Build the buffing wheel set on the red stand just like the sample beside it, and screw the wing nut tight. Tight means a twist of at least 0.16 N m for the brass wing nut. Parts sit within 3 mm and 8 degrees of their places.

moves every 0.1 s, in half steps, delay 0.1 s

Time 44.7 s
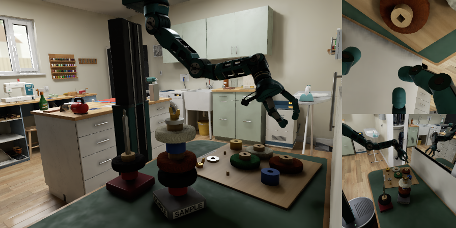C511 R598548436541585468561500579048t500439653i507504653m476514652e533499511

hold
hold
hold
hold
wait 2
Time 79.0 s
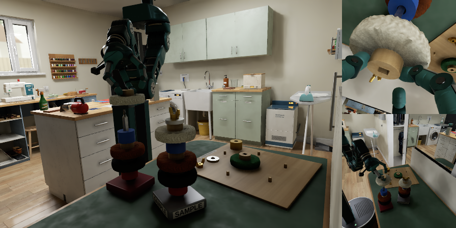C511 R468513415539585465568499573039t500451653i507504651m476514652e468517487

R495506498
hold
hold
hold
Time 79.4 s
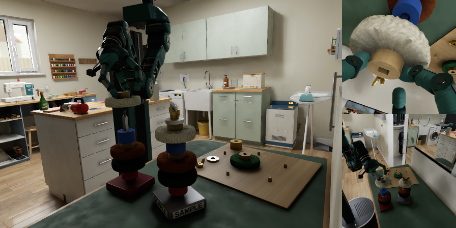C511 R467514415539585465568499574039t500451653i507504651m476514652e467517487

hold
R500500500
R500502500
R502504499502500499500
R502510499501500497500
R502518499
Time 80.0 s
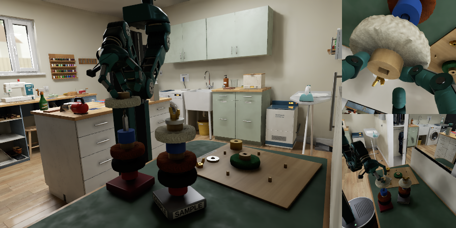C511 R467515415540585465568498574039t500451653i507504651m476514652e467518487

R500528500499500496500
R500534500
R501542502
R501550502
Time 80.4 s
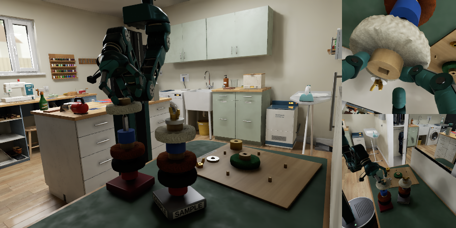C511 R467520414541584465568497574039t500451653i507504651m476514652e467520490

R501554502
R500550500
R500538500
R500522500
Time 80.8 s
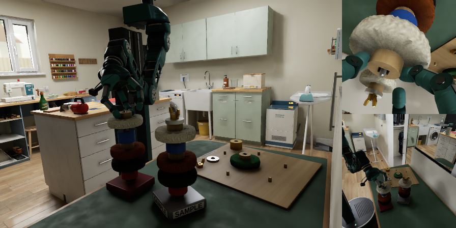C511 R467530415542584465568497574039t500451653i507504651m476514652e469526495

R502510499
hold
hold
Rt500488500i501500502
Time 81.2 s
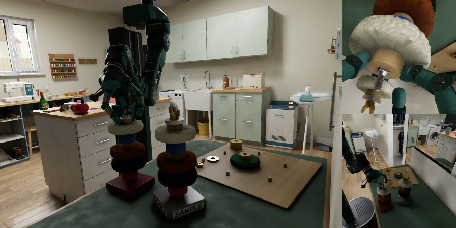C511 R467534415541584465568497574039t500451653i507504651m476514652e469527496

Ri500500501
R500500500t500488499i499499501
Rt500488499
Rt500493499
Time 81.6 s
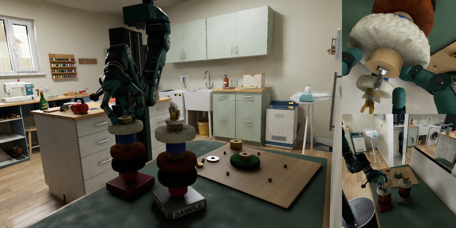C511 R468533415541584465568497574048t500439652i507504653m476514652e469527496

Rt500496501
Rt500498501i501500499
Rt500498501i502501500
Rt500496500i503502500
Rt500496500
Rt500496500i502501500
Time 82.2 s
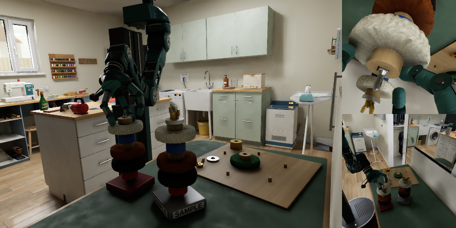C511 R468533415542584465568497574053t500431653i508504652m476514652e469527496

Rt500496500
R500498500t500510499i509505497m488507497
R501488502t500518500i522513488m490506494
R503472503500498500500t500520499
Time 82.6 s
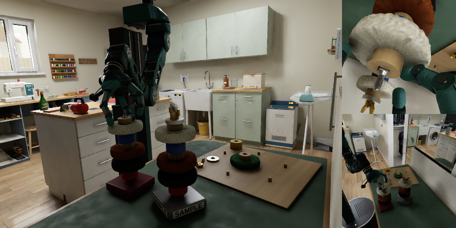C511 R467533415541584465568497574059t500433653i512507650m472516651e469527496

R511452506501496502500t500515500m498501494
R524442512503492503500t500512500m502499494
R547458521506488504500t500512494m503499494
R569486529507482508500t500512489
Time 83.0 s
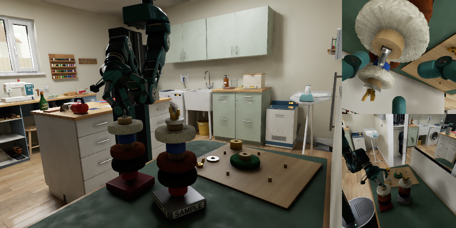C511 R469525416541585467566498575063t500451653i529517640m468518644e469524493

R585518536509480512500t500508493i498499499m502499498
R589540541509482513500t500503502i494497497m505497497
R589552541512484515500t500501499i501500500m499500500
R585556542510484515500t500503496i500500501m501500500
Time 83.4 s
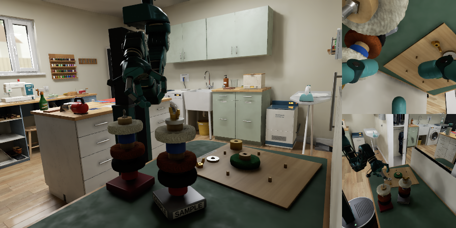C511 R485527423539589476556498583051t500463645i528516639m472516639e478526493

R582558541510484515500t500501495i503502501m497502501
R582562541508484516500
R580564542508484516500t500500498i501501500
R579566543508486516500
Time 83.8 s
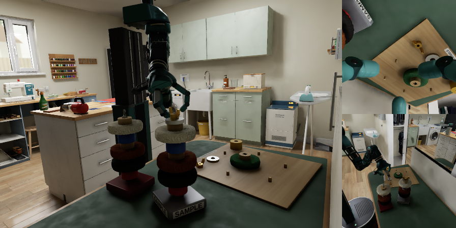C511 R502539432530594487547497588052t500465641i530517639m471517639e489532500

R578568541506486517500
R575568540506486517500
R573570540506486517500
R572574541505484518500
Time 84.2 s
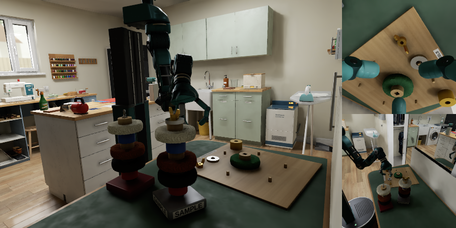C511 R518553440519598494538498593053t500465640i530517639m470517639e498537510

R567578541503484518500
R560578539503484518500
R550578534504486516500
R536574527502488512500
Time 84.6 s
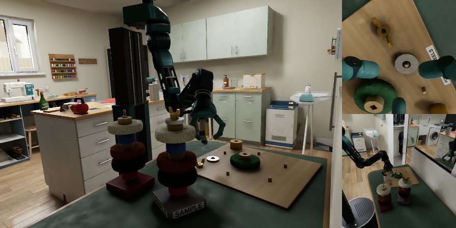C511 R531569449506600499527499596053t500465640i530517639m470517639e503540518

R521556515501492508500
R509536507
R501516504
hold
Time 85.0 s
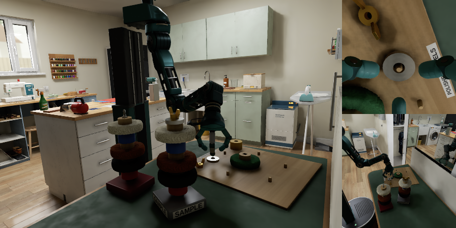C511 R536581453500600500522500598053t500465640i530517639m470517639e504541522

R500500500
hold
hold
R500504500
R500510500
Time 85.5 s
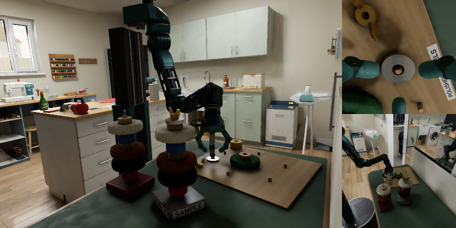C511 R536581453500600500522500598053t500465640i530517639m470517639e504541522

R500520500
R499526498
R499528498
R500524500
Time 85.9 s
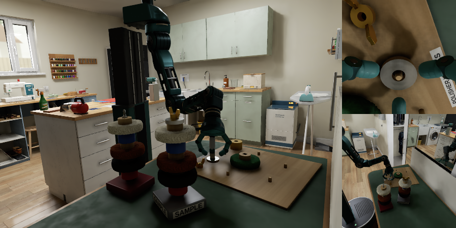C511 R536586453500600500522500598053t500465640i530517639m470517639e504541523

R500516500
R500508500
hold
hold
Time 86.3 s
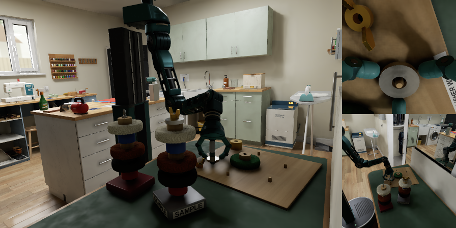C511 R536588452500600500522500598052t500466639i530517639m470517639e503542523

Rt500505497i496498497m505497497
R501504502
Ri496498498
Ri497498499m503498499
Rt500496502i499499499m501499499
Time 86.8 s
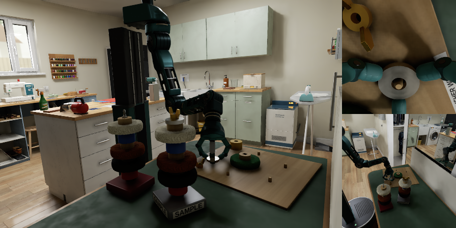C511 R536589453500600500522500598044t500470637i526515637m474515637e503542524

Rt500499501i496498498m504498498
Rt500502499i493496496m507496496
Rt500505499i492495496m508495496
Rt500505498i494496497
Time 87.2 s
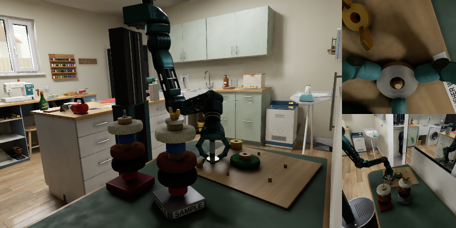C511 R536589453500600500522500598041t500468638i524514635m477513635e503542524

Rt500506496i493496497m507496497
R500502500
hold
hold
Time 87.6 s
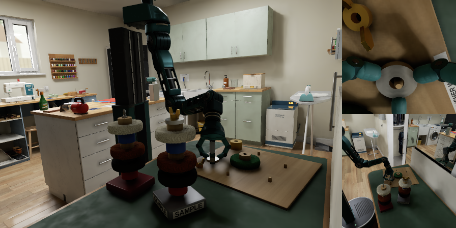C511 R536589453500600500522500598040t500469637i524514635m477513635e503542523

hold
R500504500
hold
hold
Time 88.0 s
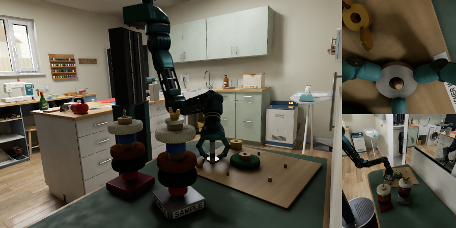C511 R536589453500600500522500598040t500468637i524514635m477513635e503542523

hold
R500496500
R500486500
R499470498
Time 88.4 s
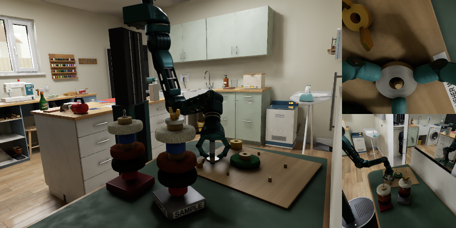C511 R536589453500600501522499598040t500469636i523514636m477513636e503542523

R497454497498502501500
R489438494499506503500
R480426488501510502500
R466416479501516502500
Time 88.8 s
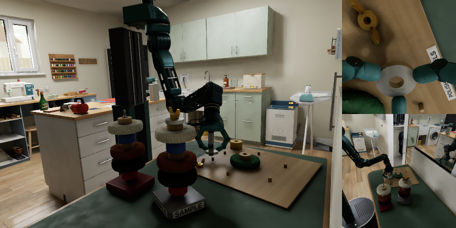C511 R535579452499600500524500597040t500468636i523513636m477513636e504541522

R452414469501520502500t500506498i494495496m506495496
R441416463501522502500i494495496m506495496
R434420461501522502500i494495496m506495496
R431424460501524502500i494495496m506495496
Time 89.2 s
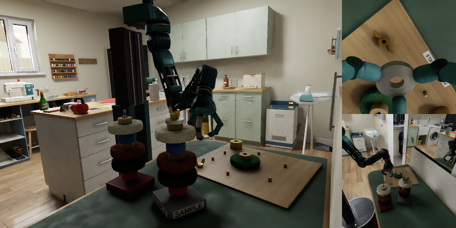C511 R525561445499600500538500593040t500468637i523513636m477513636e505537514

R428428459500524500500i494495496m506495496
R425432456500526500500i494495496m506495496
R425434456500526500500i494495496m506494496
R423436455501526502500i494495496m506494496
